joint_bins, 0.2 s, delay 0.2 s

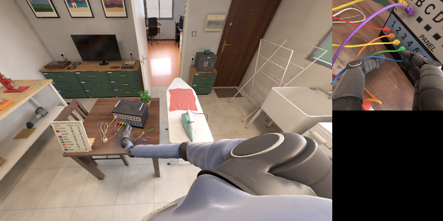R joints 29 16 -64 70 41 -40 100, 953 -80 795, 90 -14 -41, 7 -88 47, 41, tips 0 -18 177, 15 45 178, -15 46 178. Torso joints 916. Base. Camera 126 -48 1737, 61 -39 -69, -54 -84 0

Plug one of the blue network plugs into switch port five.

128 128 129 127 127 129 129 75 128 128 128 128 124 127 128 122 127 128 128 128 128
